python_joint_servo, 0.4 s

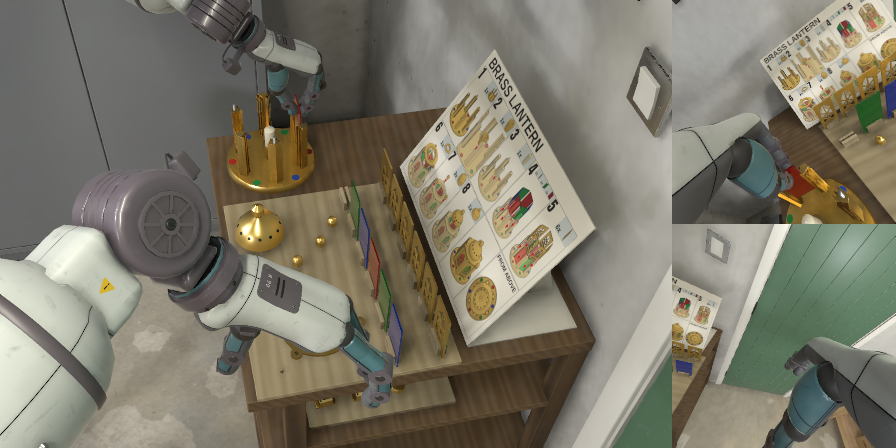R joints 79 97 -54 132 67 -81 64, 492 -488 428, 0 -1 -100, 90 -44 0, 119, tips 21 -14 152, 30 130 154, 6 130 155. L joints 78 55 -84 110 34 -61 63, 700 216 137, 6 4 -100, -99 8 -6, 0, tips 22 -48 153, 30 -65 155, 6 -67 154. Torso joints 543. Base. Camera 382 -878 1109, 22 62 -75, 95 -32 2
right.servo_j([1.379, 1.687, -0.937, 2.309, 1.176, -1.415, 1.112])
right.gripper.move(0.119)
right.move_thumb(0.021, -0.014, 0.152)
right.move_index(0.030, 0.130, 0.154)
right.move_middle(0.006, 0.130, 0.155)
left.servo_j([1.358, 0.957, -1.469, 1.928, 0.600, -1.063, 1.106])
left.gripper.move(0.000)
left.move_thumb(0.022, -0.048, 0.153)
left.move_index(0.030, -0.065, 0.155)
left.move_middle(0.006, -0.067, 0.154)
torso.move(0.543)
base.move(0.000, 0.000, 0.000)

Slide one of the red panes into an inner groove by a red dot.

left.servo_j([1.335, 0.945, -1.493, 1.902, 0.557, -1.031, 1.130])
left.move_thumb(0.025, -0.070, 0.144)
left.move_index(0.029, -0.049, 0.148)
left.move_middle(0.006, -0.060, 0.151)
